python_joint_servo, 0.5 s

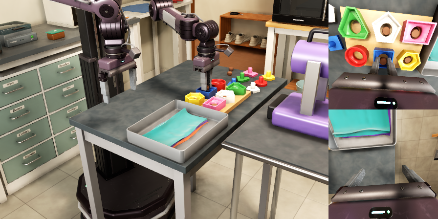R joints 65 47 -91 101 -74 -20 126, 417 -197 135, 0 0 -100, 26 -97 0, 110. L joints -1 0 -16 91 28 -90 3, 437 158 59, 0 0 -100, 26 -97 0, 20. Torso joints 907. Base. Camera 1307 -673 570, -72 52 -45, 60 80 -5
right.servo_j([1.137, 0.820, -1.591, 1.760, -1.283, -0.351, 2.204])
right.gripper.move(0.110)
left.servo_j([-0.013, 0.004, -0.276, 1.581, 0.480, -1.563, 0.054])
left.gripper.move(0.020)
torso.move(0.907)
base.move(0.000, 0.000, 0.000)

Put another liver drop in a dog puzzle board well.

left.servo_j([-0.021, 0.004, -0.272, 1.596, 0.479, -1.566, 0.050])
left.gripper.move(0.036)
